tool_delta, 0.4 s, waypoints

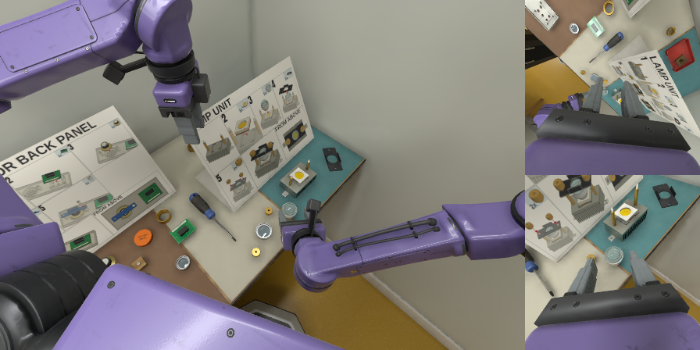R 85 593 270, -7 62 78, 100 0 9, 59. L -135 340 337, 0 100 -1, 5 1 100, 34. Base. Head 18 56. Camera 674, 0 83 56, 100 0 0

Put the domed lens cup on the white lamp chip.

R487500565501499500500 B500500500
